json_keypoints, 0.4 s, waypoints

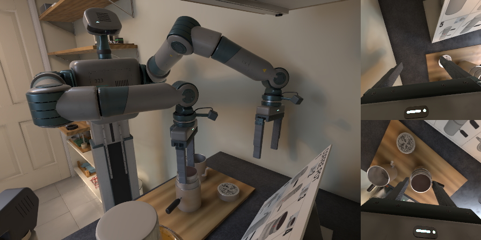R 607 86 138, 0 0 -100, 64 -77 0, 81. L 682 385 156, 5 -12 -99, 19 -97 12, 128. Camera 1102 -225 509, -82 49 -31, 52 85 -5
{"right": {"points": [606.7, 85.6, 258.5, 574.3, 124.6, 138.5, 639.3, 47.0, 138.5]}, "left": {"points": [675.7, 398.6, 274.8, 696.1, 312.5, 165.0, 667.9, 456.6, 146.5]}}

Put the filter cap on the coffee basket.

{"right": {"points": [607.8, 86.8, 272.2, 575.7, 125.6, 152.0, 640.7, 48.0, 152.3]}, "left": {"points": [675.6, 398.6, 275.0, 695.9, 312.6, 165.2, 667.7, 456.7, 146.8]}}
